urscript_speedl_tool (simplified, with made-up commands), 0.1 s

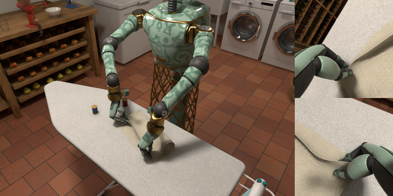R -106 720 772, 60 80 3, -68 53 -51, 0, tips 14 30 105, 22 40 105, 4 38 105. L 4 721 591, 21 97 12, 75 -24 62, 0, tips 15 -35 104, 16 -44 106, 4 -45 107. Camera 1618, 0 61 80, 100 0 0

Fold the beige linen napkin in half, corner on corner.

right: speedl(in_tool([0.000, 0.000, 0.000, 0.00, 0.00, 0.00]), a=5)
right: rq_move(253)
right: set_thumb([0.000, 0.000, 0.000])
right: set_index([0.000, 0.000, 0.000])
right: set_middle([0.000, 0.000, 0.000])
left: speedl(in_tool([0.000, 0.000, 0.000, 0.00, 0.00, 0.00]), a=5)
left: rq_move(255)
left: set_thumb([0.000, 0.000, 0.000])
left: set_index([0.000, 0.000, 0.000])
left: set_middle([0.000, 0.000, 0.000])
